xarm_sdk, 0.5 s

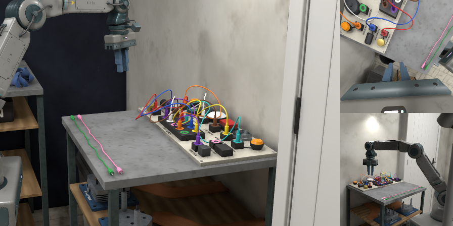R 522 346 169, 7 -7 -99, -76 -65 -1, 18. Base. Camera 314 -1588 606, 18 94 -29, 98 -19 2
arm.set_servo_cartesian([521.7, 345.7, 168.8, -179.5, -6.0, -49.6])
arm.set_gripper_position(142)
base.move(0.0, 0.0, 0.0)

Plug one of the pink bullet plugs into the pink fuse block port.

arm.set_servo_cartesian([412.0, 318.0, 109.1, -179.5, 41.2, -72.2])
base.move(-0.1, 0.0, 0.0)
